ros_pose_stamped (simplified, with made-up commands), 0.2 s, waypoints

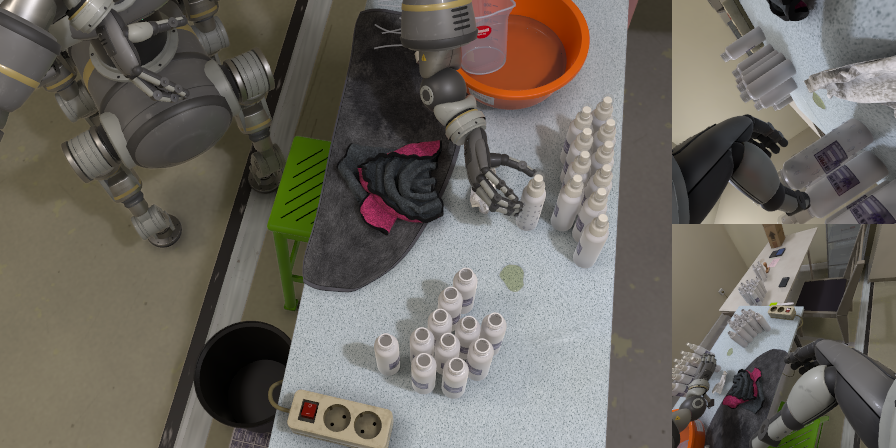R 544 33 347, 17 82 -55, 76 -46 -46, 81, tips 13 -10 103, 18 89 104, 3 90 105, -11 90 102, -24 88 86. L 861 406 98, 79 58 -21, -59 81 1, 58, tips 12 -5 104, 18 -75 105, 3 -75 105, -11 -75 102, -23 -76 91. Camera 1288 -39 1234, -42 14 -90, 48 87 -9
right_pose: {position: {x: 0.5442, y: 0.0332, z: 0.3475}, orientation: {x: -0.813, y: -0.336, z: -0.266, w: 0.394}}
right_gripper: {position: 0.0806}
right_thumb: {thumb_x: 0.0125, thumb_y: -0.0104, thumb_z: 0.1033}
right_index: {index_x: 0.0178, index_y: 0.0890, index_z: 0.1043}
right_middle: {middle_x: 0.0033, middle_y: 0.0896, middle_z: 0.1053}
right_ring: {ring_x: -0.0106, ring_y: 0.0899, ring_z: 0.1022}
right_little: {little_x: -0.0237, little_y: 0.0878, little_z: 0.0858}
left_pose: {position: {x: 0.8613, y: 0.4062, z: 0.0982}, orientation: {x: -0.239, y: 0.741, z: 0.200, w: 0.595}}
left_gripper: {position: 0.0576}
left_thumb: {thumb_x: 0.0122, thumb_y: -0.0046, thumb_z: 0.1043}
left_index: {index_x: 0.0181, index_y: -0.0748, index_z: 0.1054}
left_middle: {middle_x: 0.0030, middle_y: -0.0748, middle_z: 0.1049}
left_ring: {ring_x: -0.0109, ring_y: -0.0751, ring_z: 0.1024}
left_little: {little_x: -0.0233, little_y: -0.0760, little_z: 0.0914}

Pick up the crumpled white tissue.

right_pose: {position: {x: 0.5441, y: 0.0331, z: 0.3475}, orientation: {x: -0.813, y: -0.336, z: -0.266, w: 0.394}}
left_pose: {position: {x: 0.8457, y: 0.3961, z: 0.1036}, orientation: {x: -0.271, y: 0.736, z: 0.194, w: 0.589}}
left_gripper: {position: 0.0578}
left_thumb: {thumb_x: 0.0122, thumb_y: -0.0049, thumb_z: 0.1043}
left_index: {index_x: 0.0180, index_y: -0.0750, index_z: 0.1054}
left_middle: {middle_x: 0.0030, middle_y: -0.0750, middle_z: 0.1049}
left_ring: {ring_x: -0.0109, ring_y: -0.0754, ring_z: 0.1024}
left_little: {little_x: -0.0233, little_y: -0.0769, little_z: 0.0914}
